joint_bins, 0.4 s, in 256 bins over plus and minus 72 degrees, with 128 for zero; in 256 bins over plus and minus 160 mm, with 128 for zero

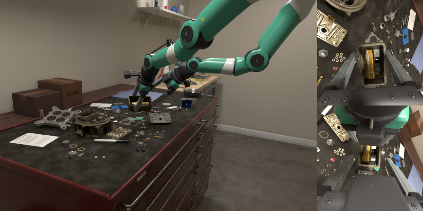R joints -22 21 69 -3 -41 -43, 520 6 161, 72 26 -65, 68 -48 56, 80. L joints -13 44 28 4 -37 -112, 574 56 130, 56 -17 -81, 67 -48 56, 68. Torso joints 627. Base. Camera -165 832 406, 59 -76 -26, -78 -62 4

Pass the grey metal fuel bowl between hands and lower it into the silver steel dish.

128 128 128 128 128 128 255 128 128 128 128 128 128 186 128 133 81 130
